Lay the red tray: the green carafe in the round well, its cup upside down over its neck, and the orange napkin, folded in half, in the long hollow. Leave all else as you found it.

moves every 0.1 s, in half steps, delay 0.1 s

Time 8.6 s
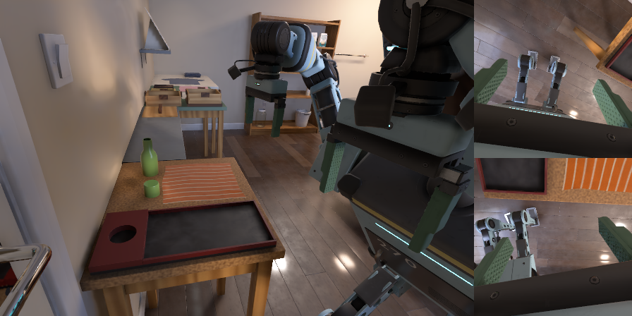C525 R518550408499600500450500587110e569518462 L541545311500600500449500586110e588526262

hold
R500496500 L500496500
R502484501e490496509 L502484501e503486503
R502472501e483486516 L502470501e505470505
R502460501e485472514 L502460501e508458506
R502452501500500502500e487464507 L500452502e509454510
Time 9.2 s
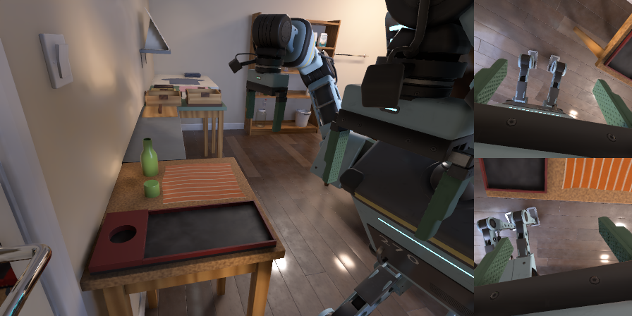C525 R518546408499600500451500587110e567516464 L541540311500600500449500586110e589523263

R500446500e491462504 L500446500500500502500e507452513
R500452500e492460502 L500452500e507456511
R500460500e495462503 L500460500e506460507
R498462500e497462503 L500462500e506460507
R498464500e497462503 L500462500e506460507
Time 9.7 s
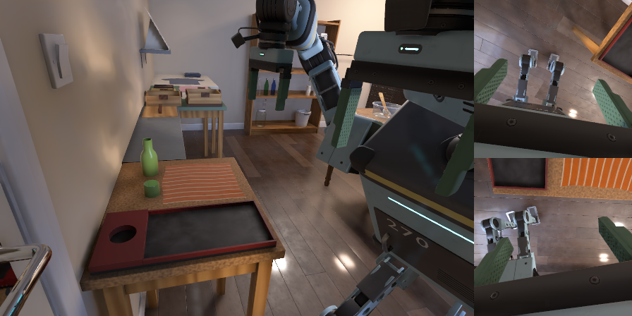C525 R518533408498600500451499587110e565506465 L541527312499600500449500586110e591511265

R500462498e497462503 L500462500e506460507
R500460498e496462501 L500462498e506460507
R500458500e496462501 L500460498e506460509
R500462500e497464503 L500462500e504462507
R500462500e496464501 L500462500e504460507
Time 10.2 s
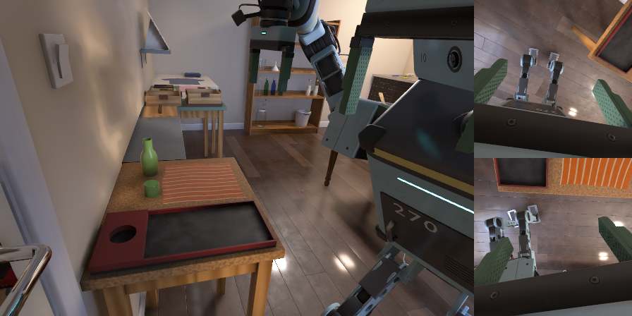C525 R518522408498600500450499587110e564495465 L541517311499600500449500586110e593500267

R498460500e496464501 L498460499e504460509
R498464499e494466501 L498464499e504462507
R498472499500500498500e493468504 L498474499500500498500e502466501
R498486499e493480504 L498486499e501478498
Re495494503
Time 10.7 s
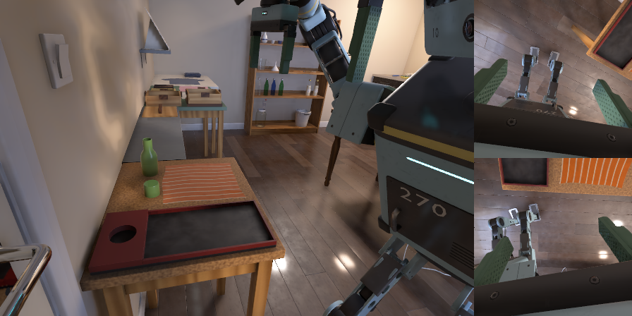C525 R518513408499600500451500587110e562486465 L541508311500600500449500586110e594490268

L500500500
hold
hold
hold
B500499500
L500500500 B500496500
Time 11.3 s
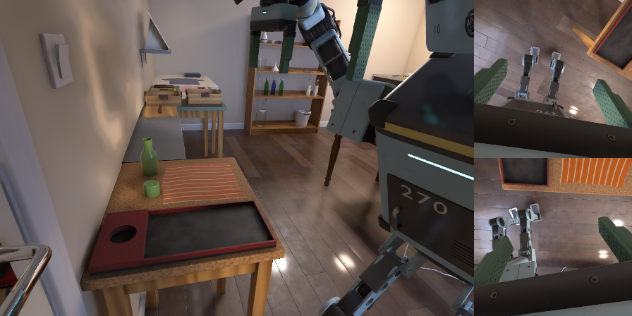C525 R518513408499600500451500587110e562485466 L541508311500600500450500586110e594489268

B501493500
B501489500
B501484500
B501480500
B501477500
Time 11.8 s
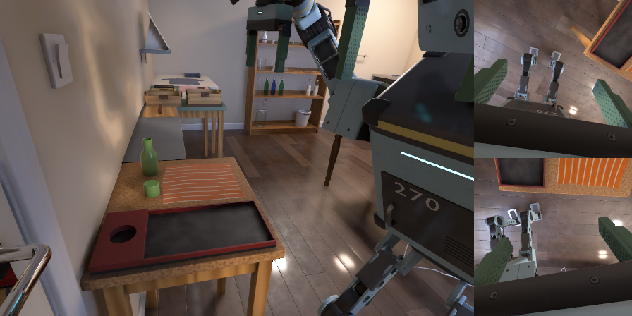C525 R515513411499600500451500587110e559485470 L538508315500600500450500586110e591489272

B501474500
B502471500
B502469500
B502467499
B502465499
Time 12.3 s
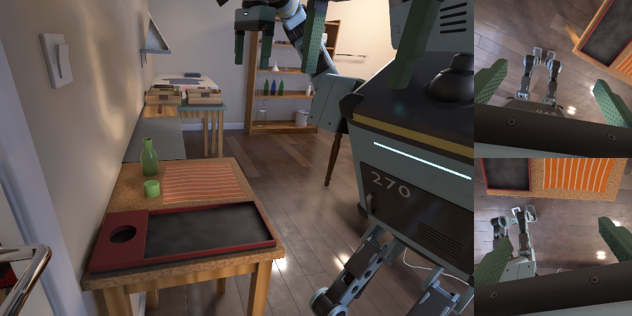C525 R507513424499600500451500587110e551485482 L530508327500600500450500586110e583489284

B503464500
B503462500
B502462500
B502462500
B502462500
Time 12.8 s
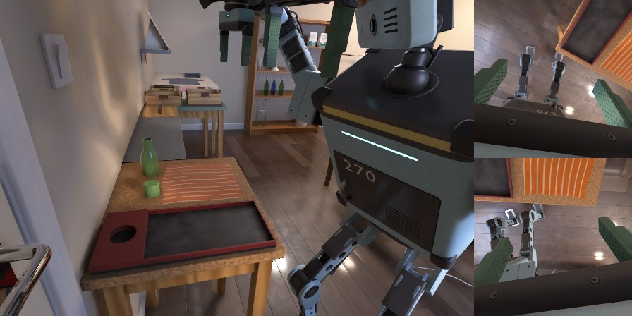C525 R496513441499600500451500587110e540485499 L518508344500600500450500586110e572489301

B503463500
B503464500
B502465500
B502467500
B502470499
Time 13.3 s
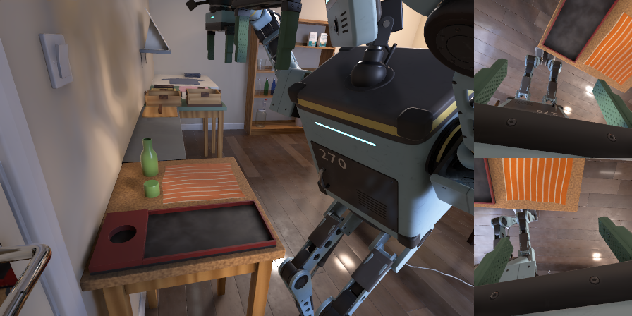C525 R485513457499600500451500587110e529485515 L507508361500600500450500586110e561489318

B502473499
B501476500
B501479500
B501482500
B501486500
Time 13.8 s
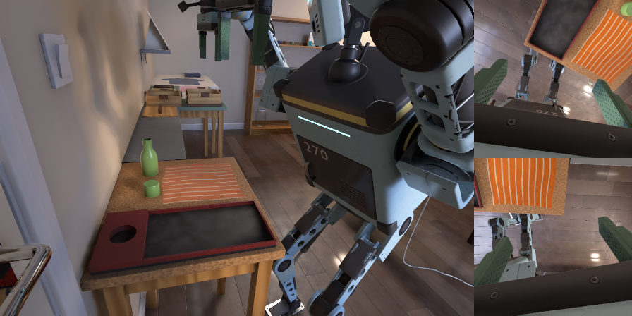C525 R477513470499600500451500587110e521485528 L500508373500600500450500586110e553489330

B501490500
B500494500
hold
hold
hold
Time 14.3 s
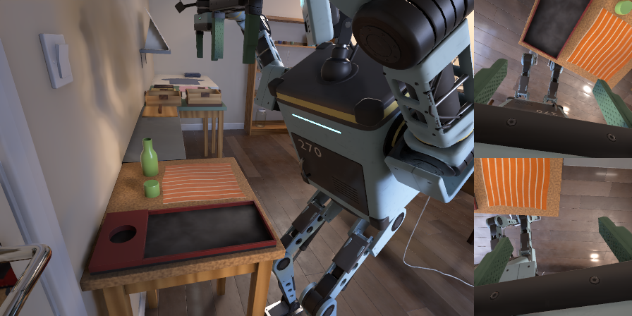C525 R474513474499600500451500587110e519485532 L497508377500600500450500586110e550489334

hold
hold
hold
hold
hold
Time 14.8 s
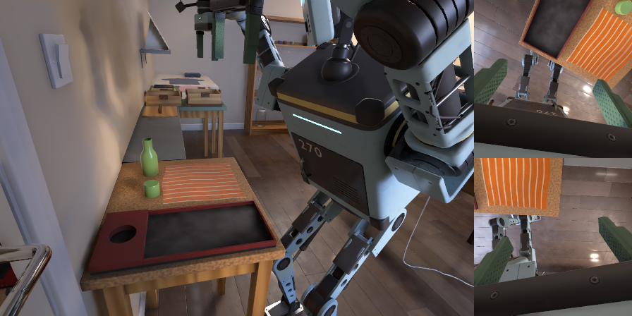C525 R475513474499600500451500587110e519485532 L497508377500600500450500586110e550489334

R498500500
R496502507498502500500
R492508516498506500500
R484514527497510503500
R477518534495512503500
R473526542494514501500
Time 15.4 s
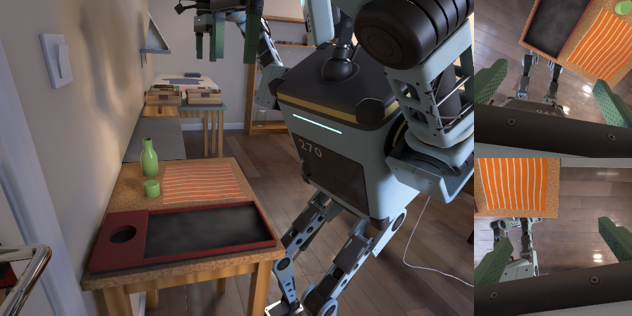C525 R473514477498600498454501589110e518488534 L497508377500600500450500586110e550489334

R468534547492516502500
R462544548493518504500
R460552547492520502500e482570535
R459562541492520502500e475580533
R455570534492518500500e469586526
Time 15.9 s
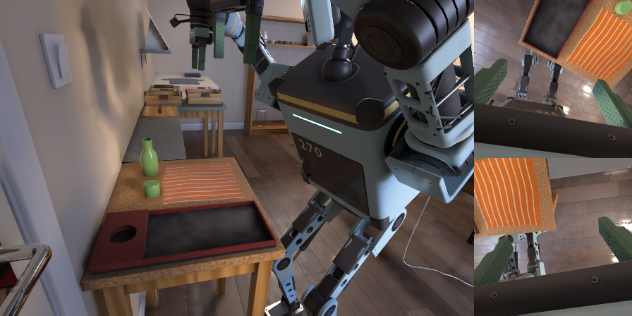C525 R463525489496600491469507595110e515503544 L497508377500600500450500586110e550489334

R452576522494516499500e465586517
R452580507496514501500e459588508
R453582491498510500500e452586497
R451582475498508500500e445586487
R451578460500506502500e440584475
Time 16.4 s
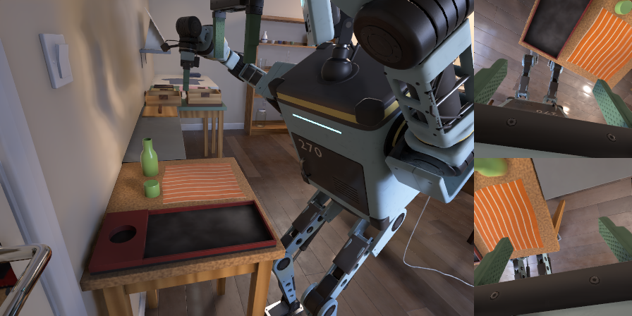C525 R451546494494599486483513598110e505527547 L497508377500600500450500586110e550488334

R454568445501502506500e438574466
R458560430502500508500e438564455
R460548421504498509500e438552447
R465536416505496511500e441542442
R471528414505496511500e447532443
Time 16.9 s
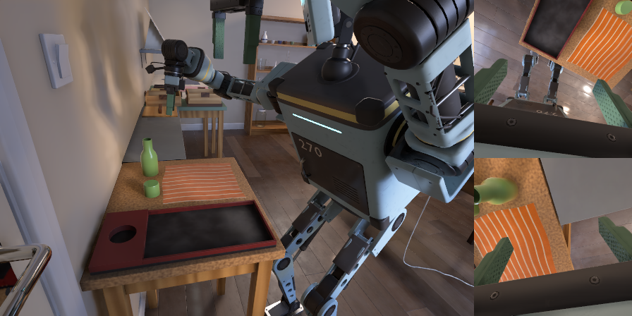C525 R439564478490599488484511598110e488546536 L497508377500600500450500586110e550489334

R475520415505494513500e450524440
R481510420505494513500e455512441
R486504427503494514500e465508451
R488500435503496514500e470504454
R493496446503496512500e476502461
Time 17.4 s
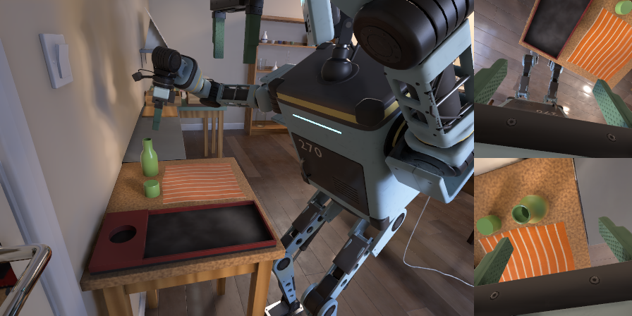C525 R433569456479597492479504598110e475552520 L497508377500600500450500586110e550488334

R496496458502496510500e482500469
R497498470502496508500e489502482
R498498484
hold
hold
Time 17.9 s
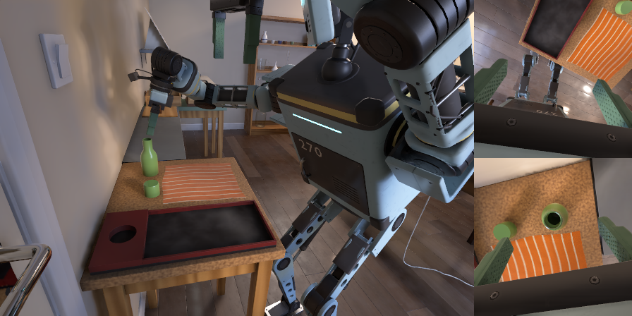C525 R431568445471596493475500597110e471552512 L497508377500600500450500586110e550489334

R498502500498500500460 L502502500
R496512499498500500460 L506508492
R496522499500500500460e504498509 L515518484500502500500
R491538498500500500465e504500507 L528536471500506500500
R487548497500500500474 L541552457500508500500
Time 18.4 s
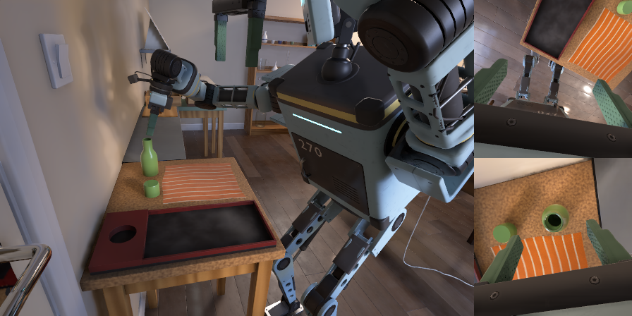C525 R431571445471596493475500597074e471552513 L499510376500600500450500587110e551489331

R485556496 L549562447500508500500
R485552496498500500497 L552566442500508500500
R489542497 L554568442501508498500e547540421
R494530499500500500460 L556568443501508498500
R496514499500500500460 L556568443500508500500
